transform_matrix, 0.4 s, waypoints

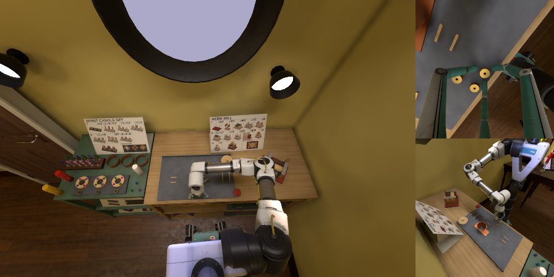R 343 28 24, 0 -1 -100, -100 0 0, 40, tips 0 -26 199, 23 13 199, -23 13 200. Base. Camera 46 -11 1186, 54 -4 -84, -8 -100 0
matrix: -0.002 -1.000 0.002 0.343 -1.000 0.002 -0.006 0.028 0.006 -0.002 -1.000 0.024; gripper: 0.040; thumb: 0.000 -0.026 0.199; index: 0.023 0.013 0.199; middle: -0.023 0.013 0.200
base: 0.000 0.000 0.000

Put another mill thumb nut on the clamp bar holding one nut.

matrix: -0.001 -1.000 0.003 0.343 -1.000 0.001 -0.005 0.028 0.005 -0.003 -1.000 0.023; gripper: 0.034; thumb: 0.000 -0.022 0.199; index: 0.020 0.011 0.199; middle: -0.019 0.011 0.200
